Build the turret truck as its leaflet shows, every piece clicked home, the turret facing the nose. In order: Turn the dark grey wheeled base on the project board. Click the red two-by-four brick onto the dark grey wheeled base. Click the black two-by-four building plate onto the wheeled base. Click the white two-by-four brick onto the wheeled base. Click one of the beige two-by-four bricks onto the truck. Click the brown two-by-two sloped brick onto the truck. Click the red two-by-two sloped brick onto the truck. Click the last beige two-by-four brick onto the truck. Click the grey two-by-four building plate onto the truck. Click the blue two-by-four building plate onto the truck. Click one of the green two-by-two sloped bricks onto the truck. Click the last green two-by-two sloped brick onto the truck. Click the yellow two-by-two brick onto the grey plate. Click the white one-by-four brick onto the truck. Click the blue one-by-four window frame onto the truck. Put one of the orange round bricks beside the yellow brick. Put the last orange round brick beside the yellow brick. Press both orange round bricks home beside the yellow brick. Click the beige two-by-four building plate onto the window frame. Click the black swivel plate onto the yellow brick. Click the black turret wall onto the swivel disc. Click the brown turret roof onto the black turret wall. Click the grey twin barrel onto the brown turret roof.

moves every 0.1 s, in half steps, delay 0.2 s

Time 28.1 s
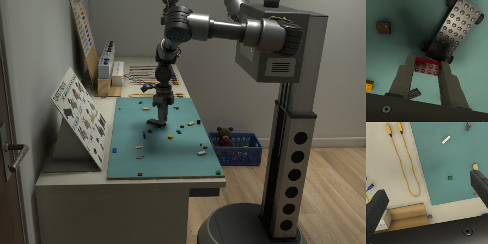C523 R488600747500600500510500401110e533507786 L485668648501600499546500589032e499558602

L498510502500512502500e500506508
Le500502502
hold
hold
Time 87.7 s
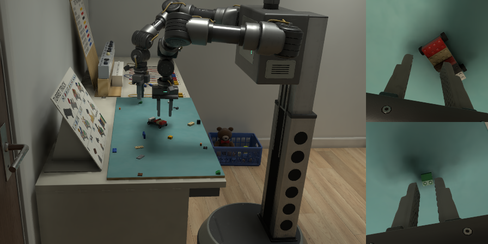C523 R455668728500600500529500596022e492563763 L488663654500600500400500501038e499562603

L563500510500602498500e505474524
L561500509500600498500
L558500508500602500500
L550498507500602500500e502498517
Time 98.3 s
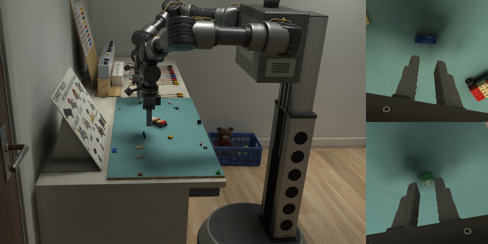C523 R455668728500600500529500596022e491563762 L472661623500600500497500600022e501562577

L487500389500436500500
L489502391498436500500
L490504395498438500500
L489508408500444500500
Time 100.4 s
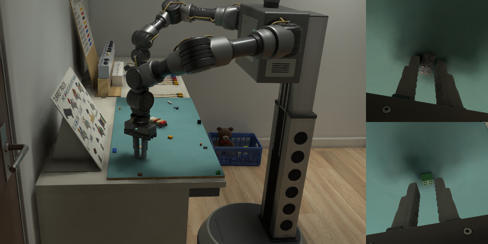C523 R455668728500600500529500596022e491563762 L467674575501600500414501552022e513573549

L500500500500500500478
hold
hold
hold
hold
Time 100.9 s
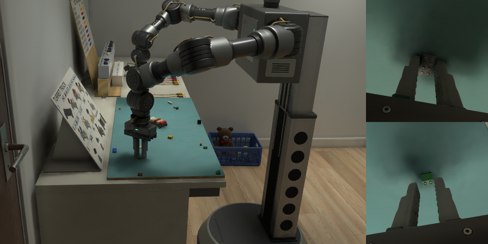C523 R455668728500600500529500596022e491563762 L467674575501600500414501552016e513573549

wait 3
L501488504500502502500
L503472513500508502500
L507452534500520500500
L514442556500532498500
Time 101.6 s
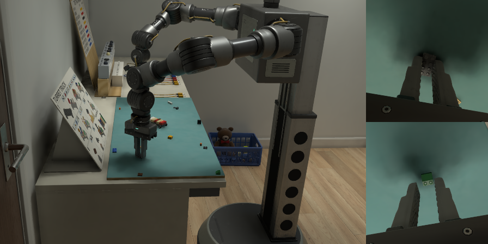C523 R455668728500600500529500596022e491563762 L468673575500600500415500553015e513573548

L519448580500546498500e481458529
L522466597500558500500e476466546
L524484604500562500500e472478555
L524496604500564498500
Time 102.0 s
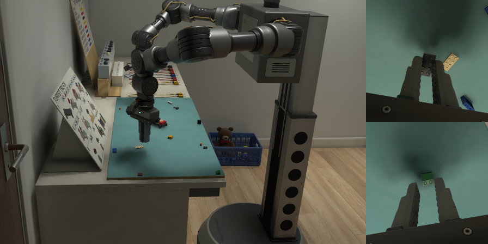C523 R455668728500600500529500596022e491563762 L471662589500600500433500574015e511565551

L524500604500564498500
L524500606502564500500
L524500604502564500500
L522500603500564500500
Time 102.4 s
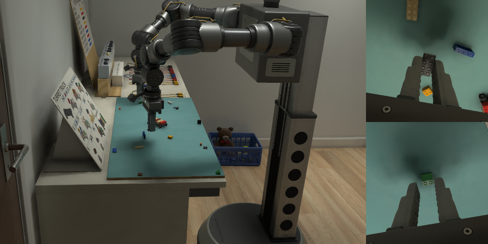C523 R455668728500600500529500596022e491563762 L476661611500600500474501597015e505562565

L524500604500564500500
L524500604500562500500e485492589
L522500595502558500500e491490588
L519502584502554500500
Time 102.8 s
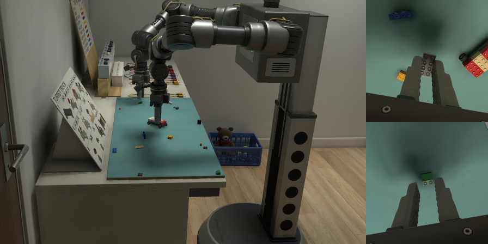C523 R455668728500600500529500596022e491563762 L481661633500600500522500598015e500561582

L516514569502546500500
L513526552500534500500
L507526532500522500500
L503518515500510500500
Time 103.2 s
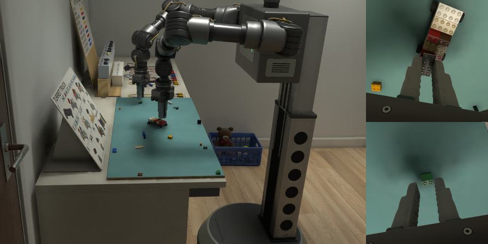C523 R455668728500600500529500596022e491563762 L485663650500600500556500583015e499561598

L501508504
L502502502500502500500
hold
hold
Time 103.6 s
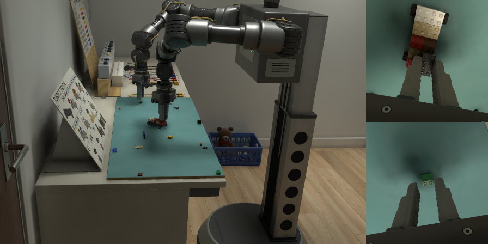C523 R455668728500600500529500596022e491563762 L486666653500600500561500579015e499563604

hold
L500502500
L500504500
L500506500
hold
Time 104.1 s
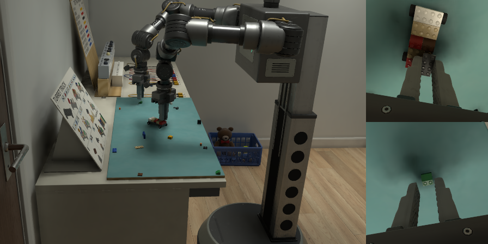C523 R455668728500600500529500596022e491563762 L486666654500600500562500579015e499564604

L498502502
L494502499
L491504494
L495506495
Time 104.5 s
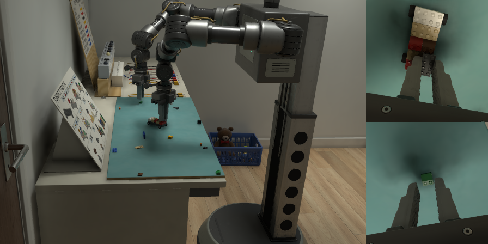C523 R455668728500600500529500596022e491563762 L485667654500600500562500579015e499564604

L498510498
hold
hold
hold
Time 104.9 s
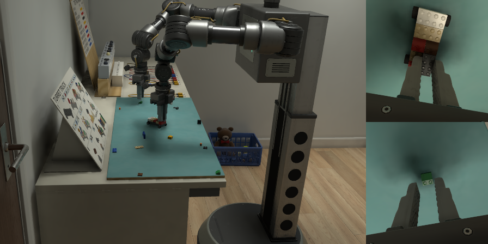C523 R455668728500600500529500596022e491563762 L484668653500600500562500579015e499565604

L502504500
L500500498500500500510
L500500500500500500505
hold
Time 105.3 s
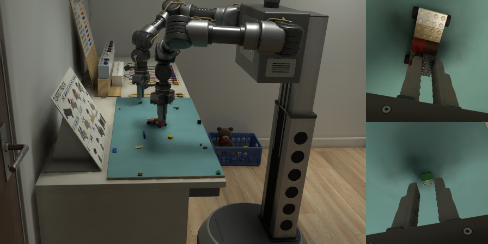C523 R455668728500600500529500596022e491563762 L484668653500600500562500579015e499564604

hold
L502498500
L500492500
L500488500
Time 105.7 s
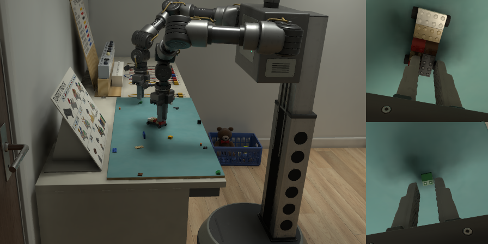C523 R455668728500600500529500596022e491563762 L484668653500600500562500579020e499564604

L500492498
hold
hold
L500498500500500500480
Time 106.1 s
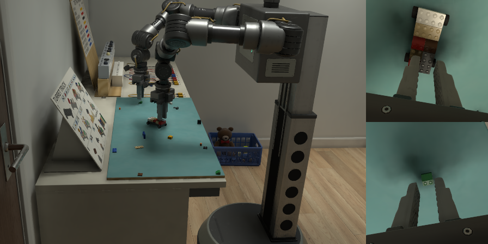C523 R455668728500600500529500596022e491563762 L484666653500600500562500579020e499563604

hold
hold
hold
hold
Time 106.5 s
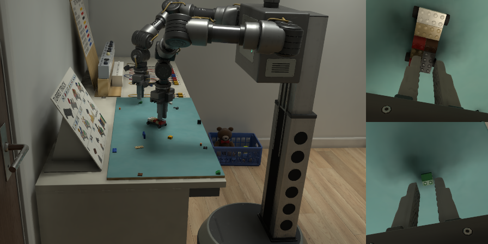C523 R455668728500600500529500596022e491563762 L484666653500600500562500579011e499563604

hold
L500502500
L500508500
L502514500
L502520500
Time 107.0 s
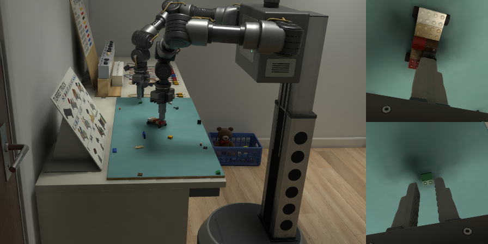C523 R455668728500600500529500596022e491563762 L484666653500600500562500579000e499563604

L502528500
L502530498
hold
hold
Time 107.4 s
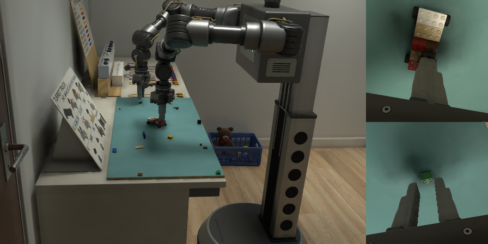C523 R455668728500600500529500596022e491563762 L484667653499600500562501579000e499564604

L502514498
L500500498
L497488493500502498500
L491476484500504498522
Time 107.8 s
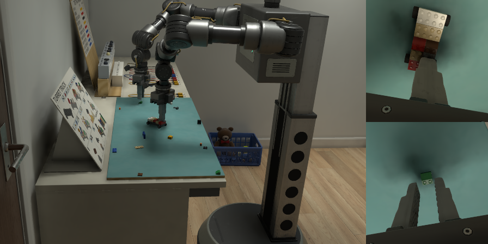C523 R455668728500600500529500596022e491563762 L484667653499600500562501579000e499564604

L481470465500508500500
L469474446500512500500
L457486425500516500500
L448496411500522500500
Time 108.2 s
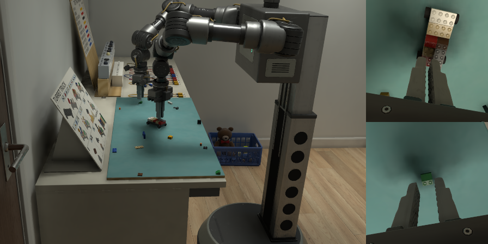C523 R455668728500600500529500596022e491563762 L481662648500600500565500576013e499561601

L443500406500528500500
L447500406500532500500
L446498408500536500500
L444498408500538500500e506510452
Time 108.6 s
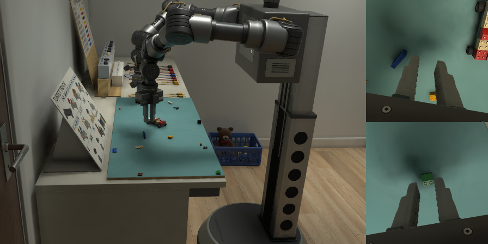C523 R455668728500600500529500596022e491563762 L470661630500600500577500563022e499557589

L444500408500536500500e506522452
L447502406500534500500e505524456
L445500406500532502500e505518468
L446500408500528502500e504520482
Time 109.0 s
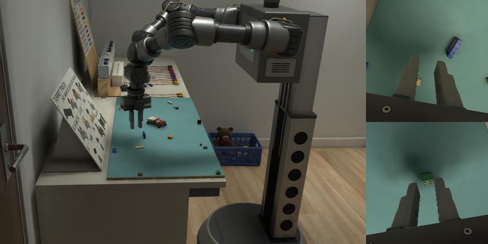C523 R455668728500600500529500596022e491563762 L460661613501600500590500543022e501559579

L451504416500524500500e501528496
L455508425500520500500e501536506
L462522439500516502500e495548513
L473534453500510502500
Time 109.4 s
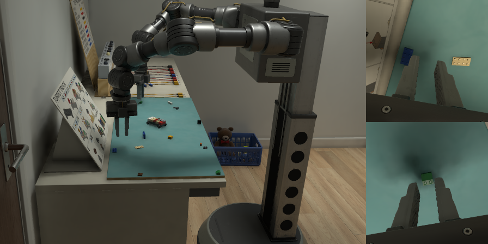C523 R455668728500600500529500596022e491563762 L447661591500600500598500522022e501564575

L484530472498506500500
L491520486498504500500
hold
hold
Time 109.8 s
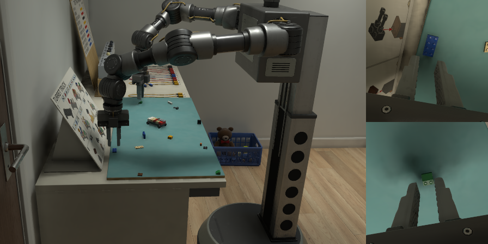C523 R455668728500600500529500596022e491563762 L442667583501600500599499515022e501573580

hold
L500500498
hold
hold
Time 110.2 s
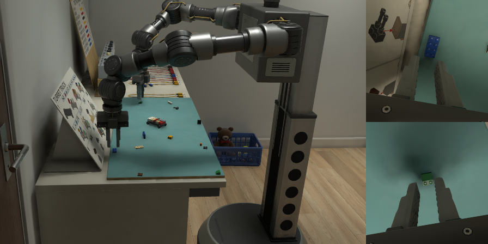C523 R455668728500600500529500596022e491563762 L442668582500600500599500515022e500574581

L502510502
L503520503
L505526503500502500500
L504524501
L502518500
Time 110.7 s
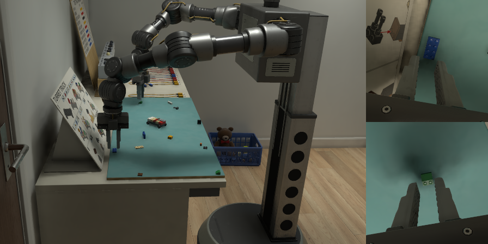C523 R455668728500600500529500596022e491563762 L442670583500600500599500515022e500576581

L500510500
L500506500
hold
hold
